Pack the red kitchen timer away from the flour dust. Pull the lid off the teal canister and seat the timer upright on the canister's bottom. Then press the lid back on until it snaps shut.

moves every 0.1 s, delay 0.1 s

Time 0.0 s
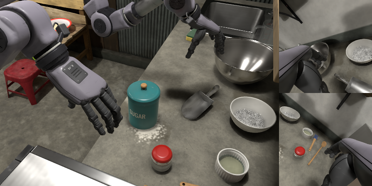C542 R475594341500600500592500462096t515488623i526605624m505606625r484606622l460602603e389592329 L556605421505600497403504475096t515512623i526395624m505394625r484394622l460398603e470597458

hold
B497503500
B488511500
B476521500
B465530500
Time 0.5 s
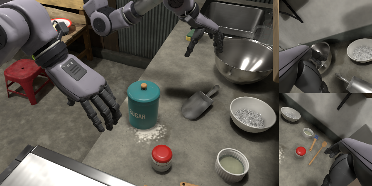C542 R474594344500600500592500462096t515488623i526605624m505606625r484606622l460602603e388592332 L555605424505600497403504475096t515512623i526395624m505394625r484394622l460398603e469597461

B458536500
B455539500
B457538500
B462533500
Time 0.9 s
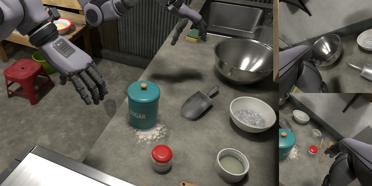C542 R463594365500600500592500462096t515488623i526605624m505606625r484606622l460602603e379592350 L544605445505600497403504475096t515512623i526395624m505394625r484394622l460398603e459597479

B472524501
B484514500
hold
hold
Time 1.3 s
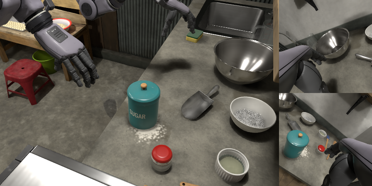C542 R457595378500600500592500462096t515488623i526605624m505606625r484606622l460602603e371592366 L538605458505600497403504475096t515512623i526395624m505394625r484394622l460398603e452597495

hold
hold
hold
hold
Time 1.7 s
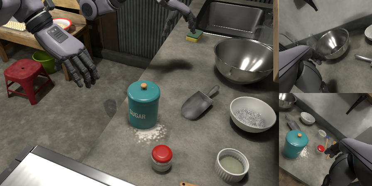C542 R457594377500600500592500462096t515488623i526605624m505606625r484606622l460602603e372592365 L538605457505600497403504475096t515512623i526395624m505394625r484394622l460398603e452597494

R500502500 L500502500
R500508500e500508500 L500508500e500508500
R500517500e500517500 L500517500e500517500
R500524500e499523500 L500524500e500523500
R500525500e499523501 L500525500e499523501
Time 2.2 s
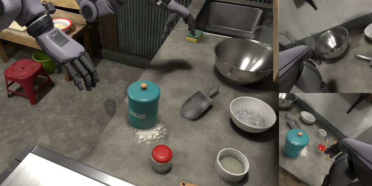C542 R457598377500600500592500461096t515488623i526605624m505606625r484606622l460602603e371595366 L538609457505600497403504475096t515512623i526395624m505394625r484394622l460398603e452600495

R500521500e500521500 L500521500e500521500
R500515500e502518498 L500516500e501519499
R500507500
hold
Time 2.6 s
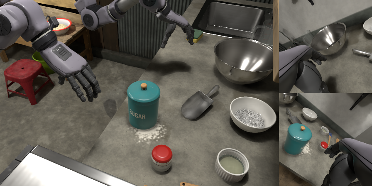C542 R457607377500600500592500462096t515488623i526605624m505606625r484606622l460602603e371604366 L538618457505600497403504475096t515512623i526395624m505394625r484394622l460398603e452609495

hold
hold
hold
hold
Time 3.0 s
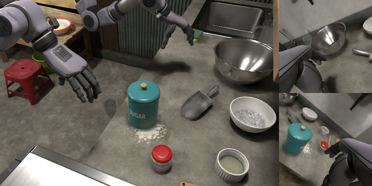C542 R457607377500600500592500462096t515488623i526605624m505606625r484606622l460602603e371605365 L538618457505600497403504475096t515512623i526395624m505394625r484394622l460398603e452610494

Lt500504499i501494498m500497499r500499500
Lt500513494i501487493m500489494r499494497l499497498
Lt500520489i502480487m500481488r499487492l498491494
Lt500520487i503476482m500481486r498479485l496484487
Lt500513490i502486487m500484486r498480484l496483485
Lt500507493i501493492m500490491l497486485
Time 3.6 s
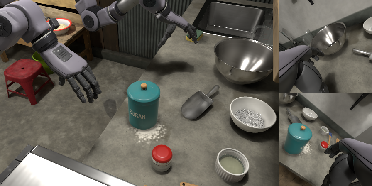C542 R457607377500600500592500462096t515488623i526605624m505606625r484606622l460602603e371605365 L538618457505600497403504475096t515531613i528375613m505376614r483380614l458389597e452610494

Li500498497m500495495r499494494
hold
Ll499498497
Rr500498500
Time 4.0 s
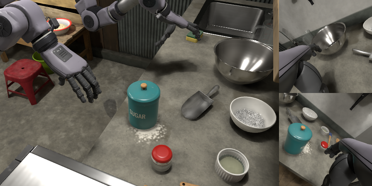C542 R457607377500600500592500462096t515488623i526605624m505606625r484606622l460602603e371605365 L538618457505600497403504475096t515537607i529368605m505367605r481367602l455376583e452610494

Rr502475500l502490504
Rr505445484l508461504
Rr504442458l512439482
Rr502463446l510450455
Rr500490465l504477458
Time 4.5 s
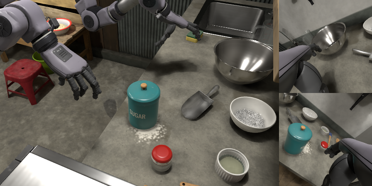C542 R457607377500600500592500461096t515488623i526605624m505606625r488552604l469561606e371605365 L538618457505600497403504475096t515537607i529368605m505367605r481367602l455376583e452610494

Rr500498485l500498477
Rr500499496l500499494
R500501500501500500500t500502501i500498501m500498500r500499497l500500495 Lt500498501i500503503m500502502r500502502l501502503
R501504498505500502500t500505501i499495501m500494500 L500499501499499499500t500496503i499506506m500505505r501505505l501504505
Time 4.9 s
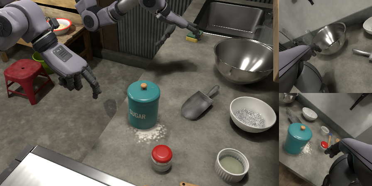C542 R457607377500600500592500461096t515488623i526605624m505606625r489540568l473537563e371605365 L538618457505600497403504475096t515537607i529368605m505367605r481367602l455376583e452610494

R502508495511501504500t500508501i499492501m500491500 L500499501498498498500i499506505r501505505
R503511493518502505500t500510501i499491500m500490500 L501498502497496497500t500499500i500502501m500501500r500504504
R502512492525503506500t500510500i499490500m500490500 L501498502496496496500t500493504i500504502m500501500
R500510493530504505500t500511500i499490500m500489500 L502497502494495495500t500499500i500501500m500502502
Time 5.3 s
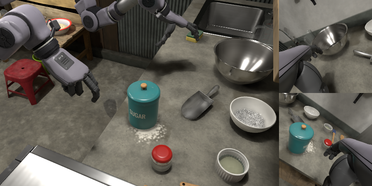C542 R458610376495599515592510461086t515496624i525596626m505597625r489540566l473537559e371603363 L538618457507600495404506472096t515534609i528374610m505371609r482372607l456380588e451610495

R499508495533506504500t500511500i499490500m500489500 L502497503493494494500r500501500
R499505497535508503500t500511500i499490500m500489500 L502496504493493493500t500503498
R499501499535510502500t500511500i499489500m500489500 L502496505492492492500i500499500
R499498500535511501500t500511500i499489500m500489500 L502495505490492491500
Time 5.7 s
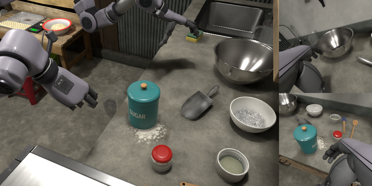C542 R458613375492581558587534464059t515510625i524583626m505584625r489540566l473537559e367599360 L540616458517598487408511463096t515532611i528375610m505373611r482374608l456380588e449612497

R499496500534511501500t500504500i500495500m500495500 L502495506489492490500
R500494499533512500500t500502500i500497500m500496500 L502495506489492489500
R500493499534513500500t500499500i500498500m500499500 L502495506489493489500
R499494498534514500500t500510498i499493498m500494498r500500499l500500499 L501495506489494489500
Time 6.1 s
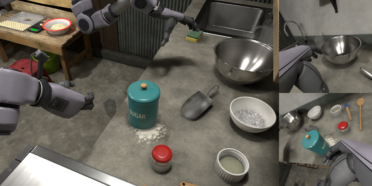C542 R458610376504544590581551472042t515518625i523574626m505574625r489540566l473537559e362599360 L541614460532591475415517450096t515533610i528374610m505373611r482374608l456380588e444616499

R500494497533514500500t500501500i500499500m500499500r500501500l500500501 L501495506488494488500
R500494495532514500500t500505500i500499500m500498500l500500501 L500496505488495488500
R499494494533515501500t500498501i500503501m500503501r500500501 L498497505488497488500
R498495493533515501500t500499500 L497497504489498487500
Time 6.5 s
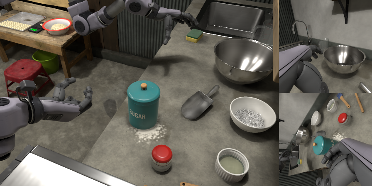C542 R459605375523499597577562483035t515522624i523571625m505571625r489540566l473537560e355603364 L542611462549579464422521440096t515533610i528374610m505373611r482374608l456380588e438620504

R498496492533516501500m500502500 L497497504489499487500
R498497490532516502500 L495498502489500487500
R498497489533516502500 L494499502489502486500
R496498487533515502500 L492500500489504486500
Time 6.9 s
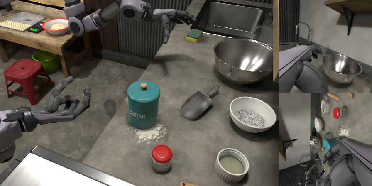C542 R459601370544457579573568497037t515521624i523572626m505573625r489540566l473538560e348607371 L541609463563562453427525436096t515533610i528374610m505373611r482374608l456380588e430623509

R496498487533515503500 L490501499490506487500
R497499486532514504500 L489502497491506488500
R497499485533514504500 L487504497492507488500
R496500485533514503500 L487506496493508489500
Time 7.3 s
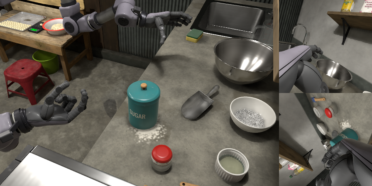C542 R458599363560431540571569515037t515521624i523573626m505573625r489540566l473538560e340610380 L538609462569542441428529437096t515533610i528374610m505373611r482374608l456380588e421626516

R497500485534513504500 L486507496493509490500
R498500486534512504500 L485507496494509490500
R498500486534511504500 L485507496495509491500
R499500488534509504500 L487507496496508492500
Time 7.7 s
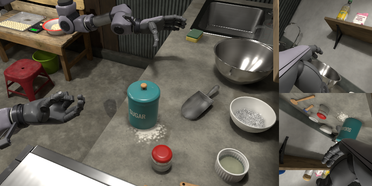C542 R457599355567426493571562533037t515521624i523573626m505573625r489540566l473538560e335612388 L532610460566526430426535443096t515533610i528374610m505373611r482374608l456380588e415627523

R500500491531507503500 L489507498496507494500
R502500493527506503500 L491507498497506495500
R502501496521504502500 L493504499498505496500
R501500498513503501500 L495503499498504497500
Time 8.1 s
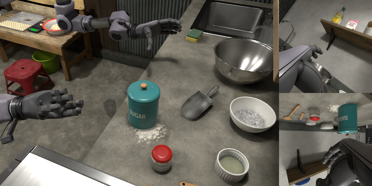C542 R457600349568442455573547550037t515521624i523573626m505573625r489540566l473538560e333614393 L526613458560516422424539449096t515533610i528374610m505373611r482374608l456380588e412627528

R500500499507502501500 L496503499499502498500
hold
R500499500501500500500
R501499500
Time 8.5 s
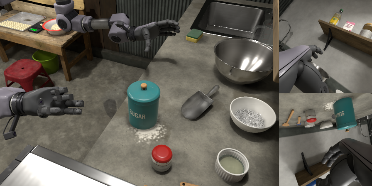C542 R457601348567449446574541554037t515521624i523573626m505573625r489540566l473538560e333614394 L524614458558513420423541451096t515533610i528374610m505373611r482374608l456380588e411627529

hold
hold
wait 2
L499500500500501499500
L497502500499503497500
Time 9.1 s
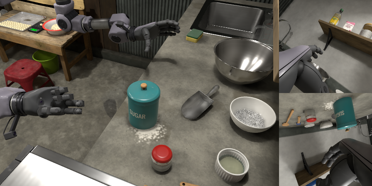C542 R458600348567449446574540554037t515521624i523573626m505573625r489540566l473538560e333614394 L525614458558513420423541451096t515533610i528374610m505373611r482374608l456380588e411627529

L493507499498506494500
L488511498497509492500
L483513499496511490500
L481513502495512490500
